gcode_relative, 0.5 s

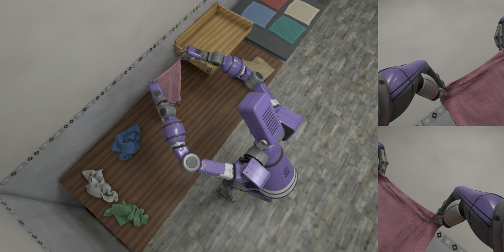R 770 -132 485, 73 30 -62, 57 24 78, 0, tips 17 38 125, 21 51 126, 8 50 127, -13 47 122. L 769 131 486, 73 -29 -62, -58 23 -78, 0, tips 17 -41 125, 22 -53 126, 4 -48 126, -12 -47 122. Base. Camera 160 604 1583, 24 -33 -91, -79 -62 2

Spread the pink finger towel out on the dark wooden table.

T1 G91 G1 X-18.6 Y0.6 Z-23.1 A0.0 B1.0 C0.1 S0.0
T2 G91 G1 X-19.1 Y-0.8 Z-23.8 A0.1 B0.6 C0.0 S0.0
